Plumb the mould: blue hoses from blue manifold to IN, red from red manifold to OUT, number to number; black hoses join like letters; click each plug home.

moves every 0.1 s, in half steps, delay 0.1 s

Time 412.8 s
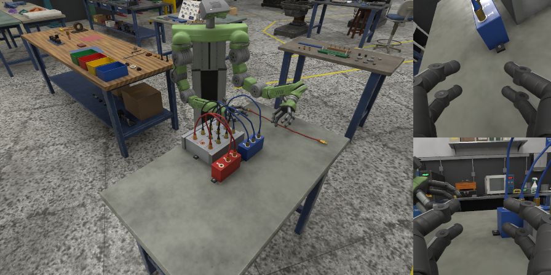C538 R549691551568476431429502430054t518465647i518535646m482535647r482465647e461716656 L600694532449550430450548572054t518535647i518464646m482465646r482536646e587690630

R492512532508468501500 L526514524498510476500
R490508529510472499500e492500505 L528514524499510478500e506496500
R492504524508480499500e496502502 L527508520499508482500e512498501
R495500516506488500500 L523506518501504488500
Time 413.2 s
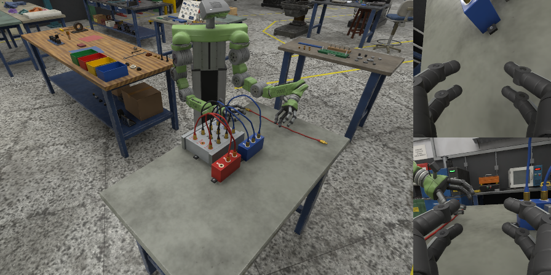C538 R548694558582480446446507416054t518465647i518535646m482535647r482465647e458714658 L606697537453557433463557574054t518535647i518464646m482465646r482536646e588691632

R497500508502494500500 L513502511
R496500504
hold
R498498502
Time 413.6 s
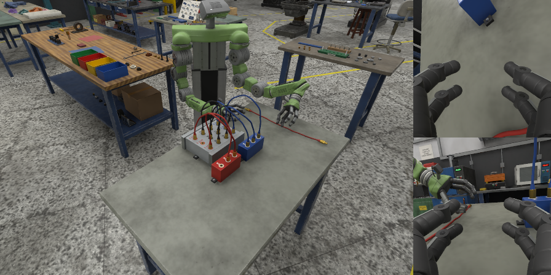C538 R548694559584481448449508414054t518465647i518535646m482535647r482465647e458714659 L609698539454559433466558574054t518535647i518464646m482465646r482536646e589691633

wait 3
Re500500500 L498496502e500498500
R498492502e500492500 L498490502e500492500
R498478502e500480500 L498478502e500480500
R498462502e500470498 L498462502e502468498
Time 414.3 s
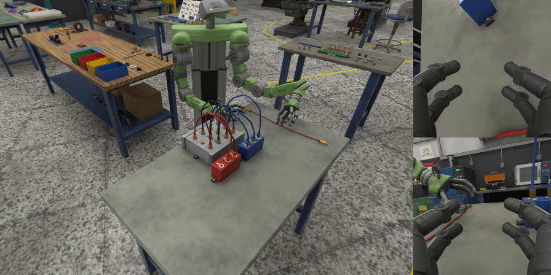C538 R548693559584481448449508414054t518465647i518535646m482535647r482465647e458712659 L609697538454559433466558574054t518535647i518464646m482465646r482536646e589689633

R498456502e502466498 L498456502e504464496
R498460502e502468498 L498460502e502466498
R498466502e500470498 L498466502e502468498
R498470502e500470498 L498470502e500470500
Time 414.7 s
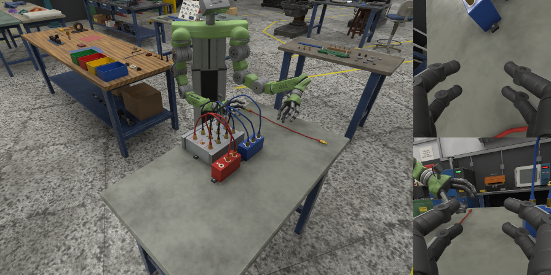C538 R548686559584481448449508414054t518465647i518535646m482535647r482465647e458707659 L609690538454559433466558574054t518535647i518464646m482465646r482536646e589683632

R498468502e500468498 L498468502e502470500
R498468502e500470498 L498468502e500468500
R498470502e500470498 L498468502e500470500
R498468502e500470498 L498468504e502470498
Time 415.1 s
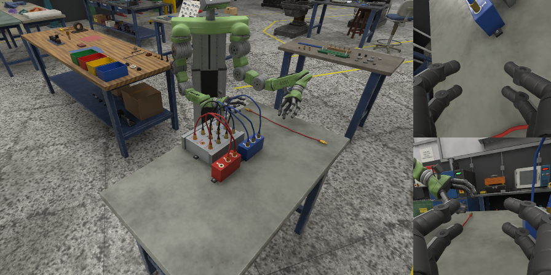C538 R548679559584481448449508414054t518465647i518535646m482535647r482465647e458699659 L609683538454559433466558574054t518535647i518464646m482465646r482536646e589675632

R498468502e500470498 L498468502e502470498
R498470502e500472498 L498470502e500470500
R498472502e500472498 L498470502e500470500
R498468502e500470498 L498468502e502470498
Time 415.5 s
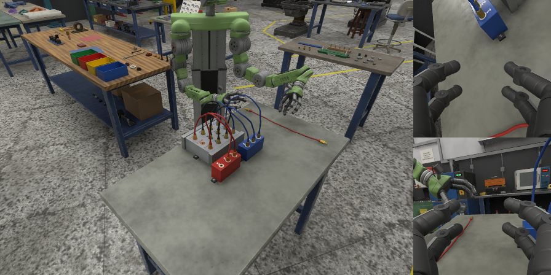C538 R548673559584481448449508414054t518465647i518535646m482535647r482465647e458693659 L609677538454559433466558574054t518535647i518464646m482465646r482536646e589669632

R498468502e500470498 L498468502e500470500
R498470502e500470498 L498468502e500470498
R498470502e500470498 L498468504e500470500
R498470502e500470500 L498468502e500470500
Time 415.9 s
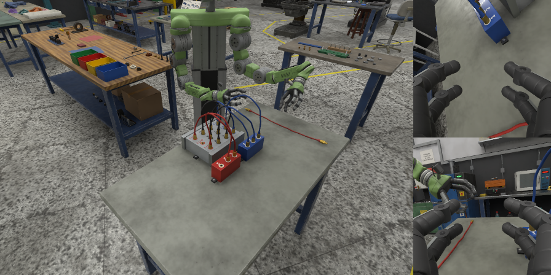C538 R548667559584481448449508414054t518465647i518535646m482535647r482465647e458688659 L609671538454559433466558574054t518535647i518464646m482465646r482536646e589664632

R498476504e500472500 L498476502e500474500
R498486504e500480500 L498486502e498482502
R498496502 Le500494500
Re500500498 Le500500500
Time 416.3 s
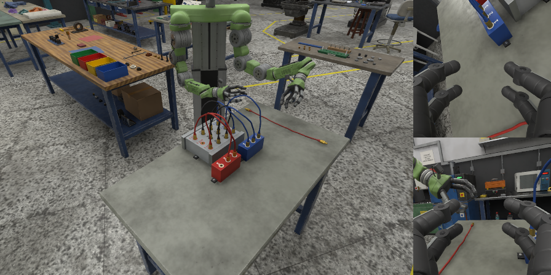C538 R548663559584481448449508414054t518465647i518535646m482535647r482465647e458682659 L609667538454559433466558574054t518535647i518464646m482465646r482536646e589659632

Re500500498 Le500500500
hold
hold
L496498502
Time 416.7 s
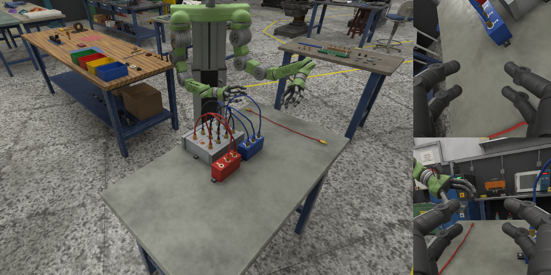C538 R548663559584481448449508414054t518465647i518535646m482535647r482465647e458682659 L609667538454559433466558574054t518535647i518464646m482465646r482536646e589659633

R498500504502498500500 L500498502500502500500
R501506512504492500500 L512502507500502496500
R505512522506486502500 L523508514503504490500
R504518528510478507500 L531514516505504486500
R502518530513472511500 L535512516505506482500
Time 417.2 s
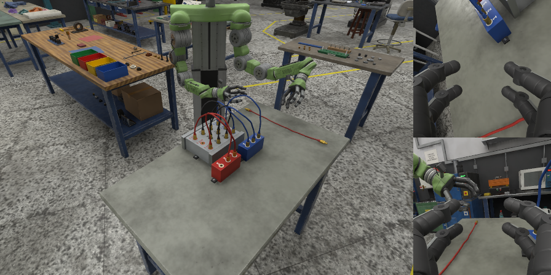C538 R549665562587484454455510411054t518465647i518535646m482535647r482465647e457681659 L613668540455562435470558576054t518535647i518464646m482465646r482536646e591658632

R502520530517468515500 L535512516507508478500
R502516528521466517500 L533514516510508477500
R502514526523466522500 L533514514510508477500
R504514524524468528500 L533514514510510477500
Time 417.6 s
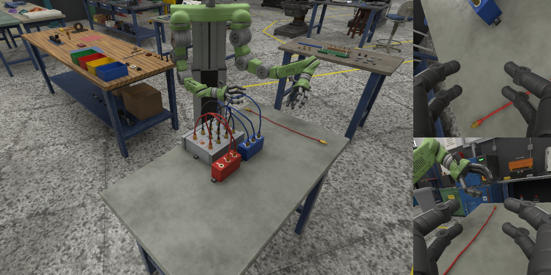C538 R550669568596497471472517406054t518465647i518535646m482535647r482465647e458679656 L619671543461570440481557580054t518535647i518464646m482465646r482536646e593656631

R508514527526470532500 L535512516512510477500
R512514527528472536500 L535510518512510477500
R514512527525476540500 L533510518512512477500
R516514529525482542500 L533510518511512479500
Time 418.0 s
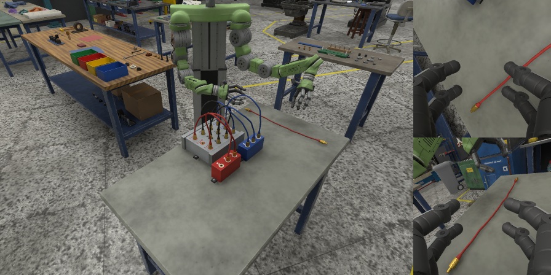C538 R552674574597525496488532406054t518465647i518535646m482535647r482465647e462671646 L628675546470581450498552585054t518535647i518464646m482465646r482536646e596652628

R518514529525486544500 L533510518513512479500
R520516531525490548500 L535510520513510481500
R522514532521494549500 L533510520515512481500
R524516534519496551500 L533508520515512481500
